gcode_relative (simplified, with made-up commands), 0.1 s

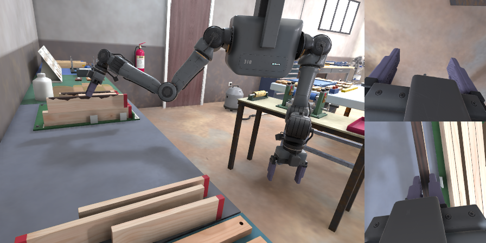R 118 -858 193, 25 -40 -88, -85 -53 0, 17. L 460 54 26, 0 0 -100, 0 -100 0, 94. Base. Camera 1180 -319 489, -93 -4 -35, -7 99 7

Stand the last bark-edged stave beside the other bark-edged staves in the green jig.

T1 G91 G1 X-21.1 Y-8.9 Z0.1 A0.0 B0.0 C0.0 S0.4
